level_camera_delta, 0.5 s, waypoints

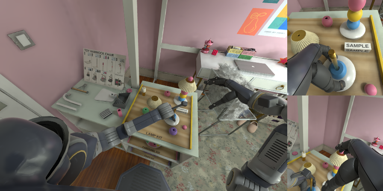R 296 336 304, -50 79 35, 4 -38 92, 96, tips 15 -12 123, 21 106 124, 4 106 125, -13 107 122, -28 104 102. L 204 618 358, 46 88 -12, 11 -19 -98, 60, tips 15 -9 124, 23 -85 125, 7 -84 125, -10 -41 64, -22 -39 58. Base. Camera 678, 1 75 66, 100 -1 0

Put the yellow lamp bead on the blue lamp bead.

R500500500 L466467499506479499504t500502500i500498500m500498500r500501502l501500501 B500500500
